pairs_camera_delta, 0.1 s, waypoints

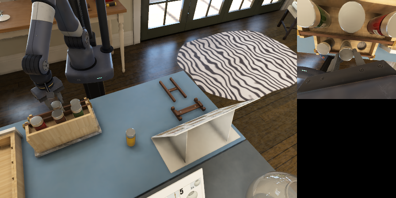R -422 22 841, -5 66 75, -63 56 -53, 42. Base. Camera 820, 5 -65 -75

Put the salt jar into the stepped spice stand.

position x=-2 y=+4 z=+7 rotation rx=+0.1 ry=-0.5 rz=-0.5 grip=-10 | base forward=+0 left=+0 turn_left=+0.0
